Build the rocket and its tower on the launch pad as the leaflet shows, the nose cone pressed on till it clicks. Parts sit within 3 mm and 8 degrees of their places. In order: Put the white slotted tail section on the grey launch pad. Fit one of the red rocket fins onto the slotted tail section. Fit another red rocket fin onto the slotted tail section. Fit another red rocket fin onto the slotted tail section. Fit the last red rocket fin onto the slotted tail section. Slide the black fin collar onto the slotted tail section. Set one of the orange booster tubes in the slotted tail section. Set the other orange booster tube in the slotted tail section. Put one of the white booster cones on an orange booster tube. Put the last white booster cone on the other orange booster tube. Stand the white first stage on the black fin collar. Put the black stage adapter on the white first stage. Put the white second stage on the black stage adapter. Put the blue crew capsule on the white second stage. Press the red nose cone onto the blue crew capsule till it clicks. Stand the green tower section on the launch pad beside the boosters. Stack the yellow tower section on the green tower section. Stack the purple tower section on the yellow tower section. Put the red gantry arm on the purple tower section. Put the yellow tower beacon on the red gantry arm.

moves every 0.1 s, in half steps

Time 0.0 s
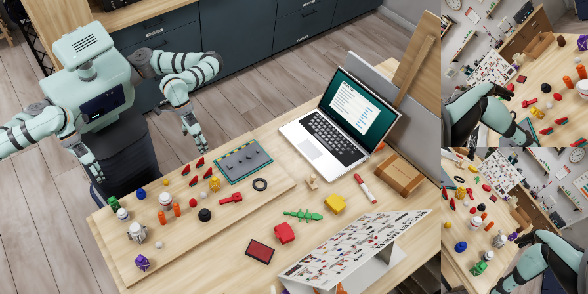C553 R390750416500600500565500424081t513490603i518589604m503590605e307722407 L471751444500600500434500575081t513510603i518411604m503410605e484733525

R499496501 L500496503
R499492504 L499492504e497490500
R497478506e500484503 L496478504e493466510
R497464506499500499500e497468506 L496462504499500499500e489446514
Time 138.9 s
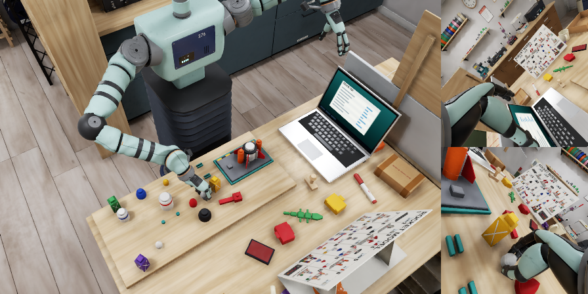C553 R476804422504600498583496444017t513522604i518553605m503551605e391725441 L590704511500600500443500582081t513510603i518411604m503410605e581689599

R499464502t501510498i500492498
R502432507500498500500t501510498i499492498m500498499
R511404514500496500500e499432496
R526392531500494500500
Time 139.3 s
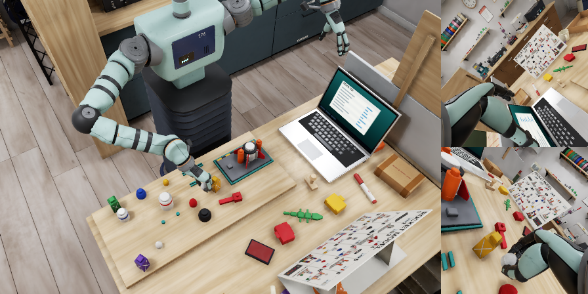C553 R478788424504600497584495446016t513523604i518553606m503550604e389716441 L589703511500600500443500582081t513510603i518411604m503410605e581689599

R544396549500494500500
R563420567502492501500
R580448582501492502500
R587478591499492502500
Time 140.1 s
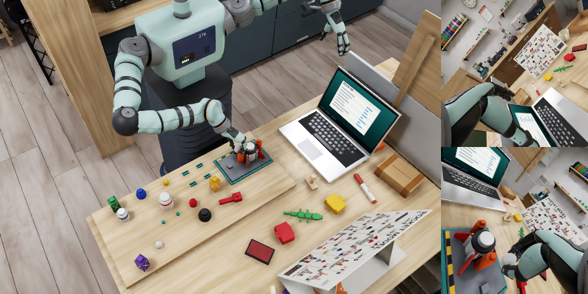C553 R510778457503600498589496454016t513523604i518553606m503550604e421714437 L590704511500600500443500582081t513510603i518411604m503410605e581689599

R522518530501498498500
R507510512
R499502504
hold
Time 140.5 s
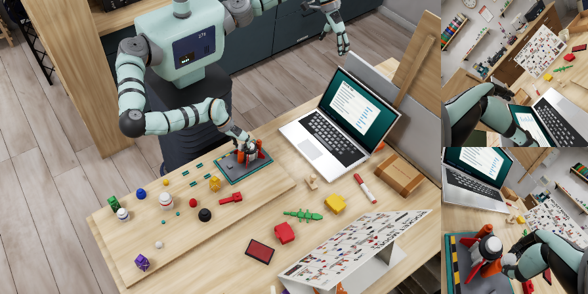C553 R512780460504600498589496455016t513523604i518553606m503550604e426718437 L590704511500600500443500582081t513510603i518411604m503410605e581689599

hold
hold
hold
hold
R496498501
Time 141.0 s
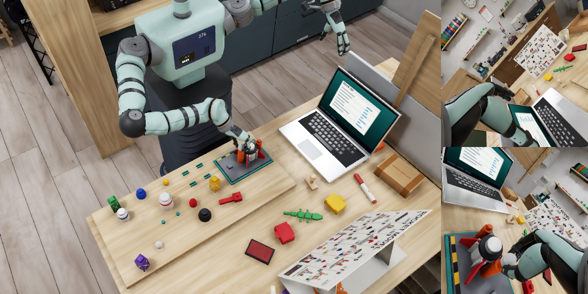C553 R513780460504600498589496455016t513523604i518553606m503550604e426718437 L590704511500600500443500582081t513510603i518411604m503410605e581689599

hold
R496496499
hold
hold
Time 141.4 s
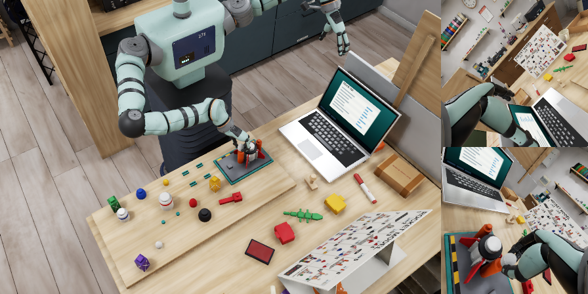C553 R512780460504600498589495455016t513523604i518553606m503550604e426718437 L590704511500600500443500582081t513510603i518411604m503410605e581689599

R498500501
R498504499505500497500
R498504499
R496504499502500499500
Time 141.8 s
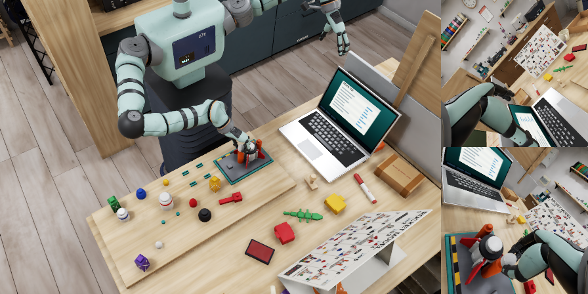C553 R513781460505600501589496455016t513523604i518553606m503550604e425719437 L590704511500600500443500582081t513510603i518411604m503410605e581689599

R496506501
R498506501
R498506501
R498506501
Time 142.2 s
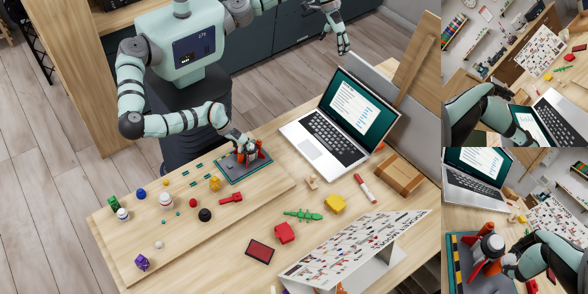C553 R512783460505600501589496455016t513523604i518553606m503550604e425720437 L590704511500600500443500582081t513510603i518411604m503410605e581689599

R498504501
R498504501
R498504501
hold
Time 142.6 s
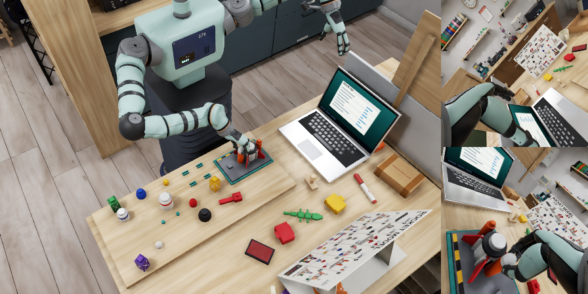C553 R512785460505600501589496455016t513523604i518553606m503550604e425721437 L590704511500600500443500582081t513510603i518411604m503410605e581689599

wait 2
Rt501505499i500496499
R498496501t499500500i500499500m500499500
Rt500499500i500501500m500501500
Rt500499500i500502500m500502500
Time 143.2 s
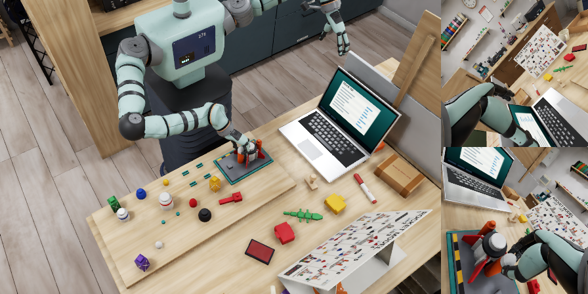C553 R513785460505600501589496455019t512521605i518553606m503550604e425721438 L590704511500600500443500582081t513510603i518411604m503410605e581689599

Rt500498500i500503500m500503500
Rt500497500i500503500m500504500
R496494499t500492500i500509500m500511501
R494486498t500488500i500514500m500516501
